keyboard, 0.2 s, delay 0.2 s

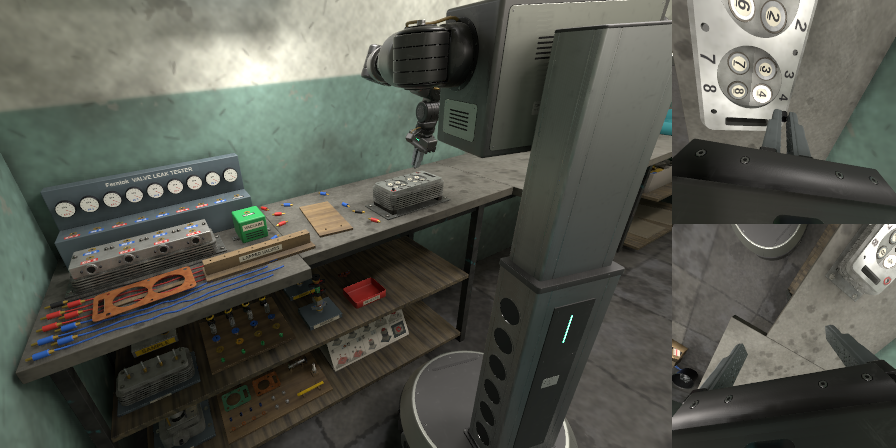R 574 238 1226, 0 100 0, -97 0 25, 110. L 287 403 1275, -13 96 24, -46 -27 84, 9. Base. Camera 1341, -3 45 89, 100 6 0

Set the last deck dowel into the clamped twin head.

L> f3 w2 x9
